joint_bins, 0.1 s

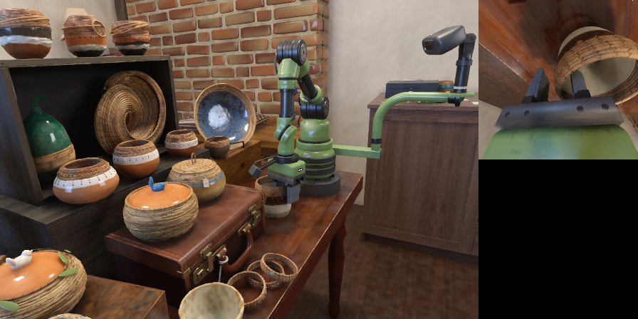R joints 1 44 130 0 7 16, 244 -2 710, 0 0 -100, -34 -94 0, 38. Camera 998 308 1081, -81 -49 -30, -50 86 -6

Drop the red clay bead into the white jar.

128 127 128 127 129 128 103
